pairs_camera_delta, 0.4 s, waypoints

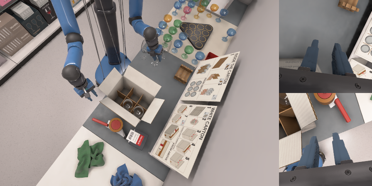R -285 21 804, 15 52 84, -71 65 -27, 30. L 131 -246 952, 32 43 84, 85 27 -46, 30. Base. Camera 1105, 7 -32 -94

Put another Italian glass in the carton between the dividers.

R: rotation rx=-0.1 ry=-0.1 rz=-0.1 | L: position x=+4 y=-58 z=+46 rotation rx=+16.9 ry=+10.8 rz=+15.5 | base forward=+0 left=+0 turn_left=+0.0
